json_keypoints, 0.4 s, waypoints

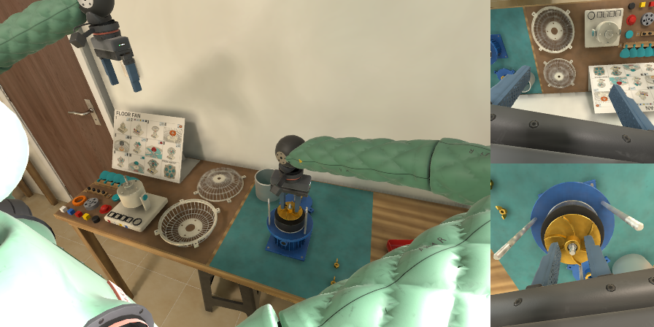R 656 -100 951, 0 0 -100, -21 98 0, 34. L 516 350 1334, 0 0 -100, 8 100 0, 110. Base. Camera 107 -363 1571, 64 49 -59, 56 -82 -8
{"right": {"points": [656.0, -99.5, 1071.4, 661.4, -125.9, 951.4, 650.2, -73.3, 951.4]}, "left": {"points": [515.6, 350.3, 1454.2, 520.7, 414.8, 1334.0, 510.8, 285.2, 1334.3]}, "base": [0.0, 0.0, 0.000]}

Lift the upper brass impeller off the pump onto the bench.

{"right": {"points": [655.5, -100.0, 1071.4, 658.8, -114.5, 951.4, 652.5, -85.4, 951.4]}, "left": {"points": [516.6, 348.8, 1454.2, 521.2, 414.1, 1334.4, 511.3, 284.5, 1333.9]}, "base": [0.2, 0.0, 0.000]}
